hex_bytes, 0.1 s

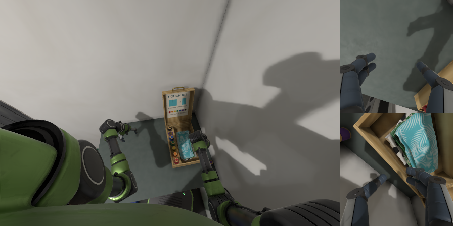R 229 887 325, -1 96 27, -95 -9 31, 42, tips 0 -30 145, 12 29 147, -12 29 146. L -315 849 379, 0 100 0, 82 0 57, 89, tips 0 53 146, 12 -53 147, -12 -52 147. Base. Camera 1016, 0 82 58, 100 0 0

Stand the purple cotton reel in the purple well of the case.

84B7597ED82E7E08C6AA88008008008008008008008008008008008008008008004A9800800800800800800800800800800800800
